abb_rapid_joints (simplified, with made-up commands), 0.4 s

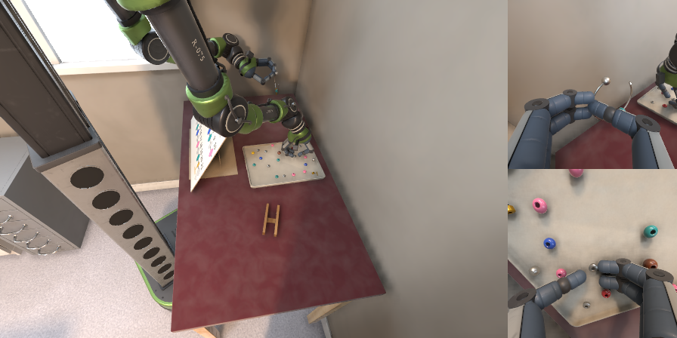R joints -12 13 55 -46 -57 -93, 543 -191 4, 2 -2 -100, -62 79 -3, 15, tips 0 -16 129, 12 15 131, -12 15 131. L joints 6 14 66 65 -91 -29, 629 64 231, 63 -77 -14, -72 -51 -47, 0, tips 0 3 129, 12 -6 132, -12 -6 132. Torso joints 784. Base. Camera -38 -600 732, 42 49 -77, 78 -63 2
T_ROB_R: MoveAbsJ [-12.4,12.7,55.4,-45.9,-56.8,-93.3], v10, fine, tool0;
T_ROB_R: g_MoveTo 14.5;
T_ROB_R: Set_thumb [0.0,-16.4,129.2];
T_ROB_R: Set_index [11.5,15.2,130.6];
T_ROB_R: Set_middle [-11.5,15.3,130.8];
T_ROB_L: MoveAbsJ [6.2,14.3,65.8,65.4,-90.5,-28.7], v10, fine, tool0;
T_ROB_L: g_MoveTo 0.0;
T_ROB_L: Set_thumb [0.0,2.9,129.3];
T_ROB_L: Set_index [11.5,-6.0,132.0];
T_ROB_L: Set_middle [-11.5,-6.4,132.0];
Set_torso [783.9];
Set_base [0.0,0.0,0.0];

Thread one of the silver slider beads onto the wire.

T_ROB_R: MoveAbsJ [-12.4,12.8,55.1,-45.9,-56.7,-93.2], v10, fine, tool0;
T_ROB_R: g_MoveTo 0.0;
T_ROB_R: Set_thumb [0.0,-8.8,129.9];
T_ROB_R: Set_index [11.5,6.6,130.6];
T_ROB_R: Set_middle [-11.5,6.6,130.3];
T_ROB_L: Set_thumb [0.0,-3.1,125.3];
T_ROB_L: Set_index [11.5,0.0,128.0];
T_ROB_L: Set_middle [-11.5,-0.4,128.0];
